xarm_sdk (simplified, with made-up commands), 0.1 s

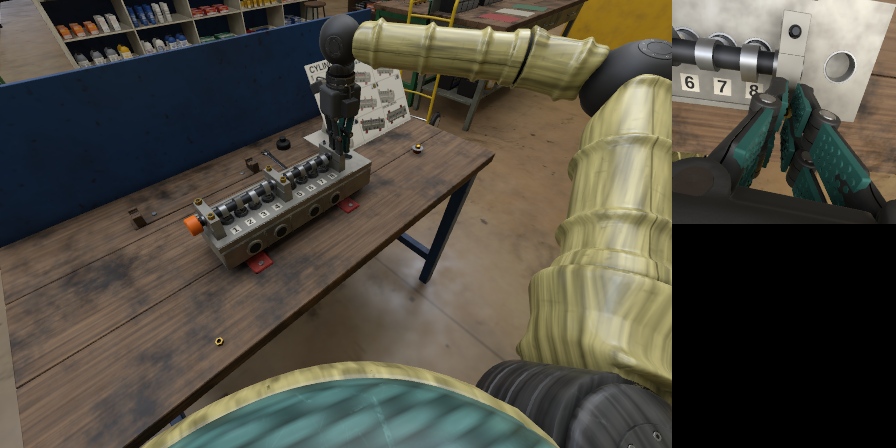R 723 -287 178, 1 0 -100, 19 -98 0, 7. Base. Camera 124 -31 571, 63 -26 -73, -38 -92 0
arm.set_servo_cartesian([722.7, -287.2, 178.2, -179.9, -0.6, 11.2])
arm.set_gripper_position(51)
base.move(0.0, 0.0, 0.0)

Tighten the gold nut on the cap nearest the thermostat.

arm.set_servo_cartesian([722.0, -287.5, 178.8, -179.8, -0.6, 6.2])
arm.set_gripper_position(0)
base.move(-0.1, 0.1, 0.0)
